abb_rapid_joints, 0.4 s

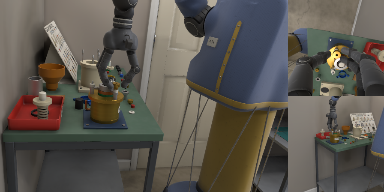R joints 139 6 -136 115 -37 30 -155, 653 32 160, 0 0 -100, 98 -21 0, 28, tips 0 -26 177, 15 24 178, -15 24 178. Torso joints 625. Camera 1015 742 400, -53 -78 -33, -85 52 13
MoveAbsJ [138.8,6.1,-136.0,114.9,-37.0,30.0,-155.2], vmax, fine, tool0;
g_MoveTo 27.7;
Set_thumb [0.0,-25.9,177.0];
Set_index [15.2,24.5,177.7];
Set_middle [-15.2,24.2,178.0];
Set_torso [624.5];

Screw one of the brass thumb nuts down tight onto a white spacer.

MoveAbsJ [138.6,6.3,-135.9,114.9,-37.1,30.0,-154.4], vmax, fine, tool0;
g_MoveTo 17.4;
Set_thumb [0.0,-19.9,176.0];
Set_index [15.2,20.5,177.8];
Set_middle [-15.2,19.2,178.0];
